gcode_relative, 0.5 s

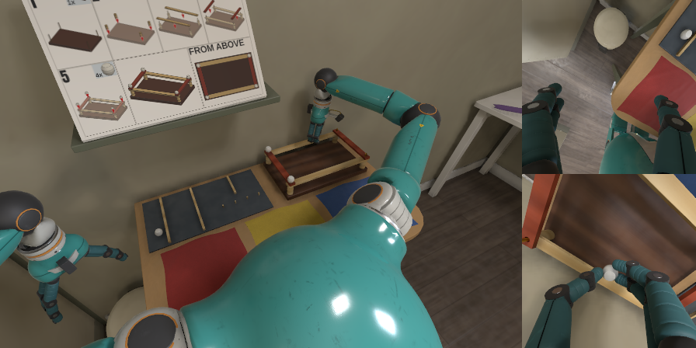R 505 -464 119, 6 -3 -100, -47 88 -6, 13, tips 0 -16 145, 12 13 146, -12 15 147. L 332 330 184, 1 -1 -100, 34 -94 1, 126, tips 0 75 145, 12 -74 147, -12 -74 147. Base. Camera -74 147 719, 61 -38 -69, -55 -84 -3

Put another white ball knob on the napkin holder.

T1 G91 G1 X6.4 Y-82.0 Z3.2 A-1.5 B-1.0 C-7.6 S0.2
